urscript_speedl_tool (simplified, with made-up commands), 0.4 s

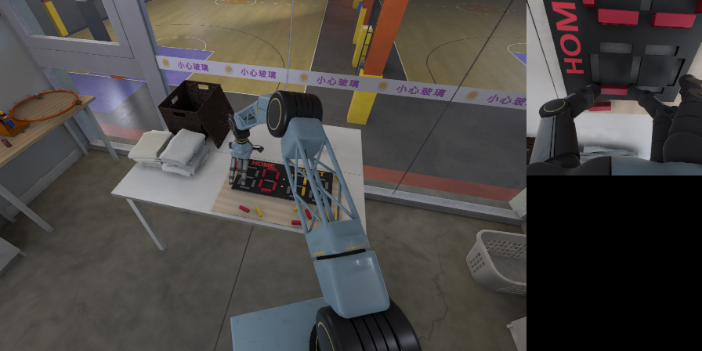R -99 885 886, 0 100 0, -24 0 -97, 46, tips 0 -36 176, 30 111 167, 0 33 178, -30 115 165. Camera 929, 0 73 68, 100 0 0

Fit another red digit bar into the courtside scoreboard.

speedl(in_tool([0.000, 0.000, 0.000, 0.00, 0.00, 0.00]), a=5)
rq_move(174)
set_thumb([0.000, -0.009, 0.002])
set_index([0.000, 0.000, 0.000])
set_middle([0.000, 0.014, 0.002])
set_ring([0.000, -0.002, 0.002])
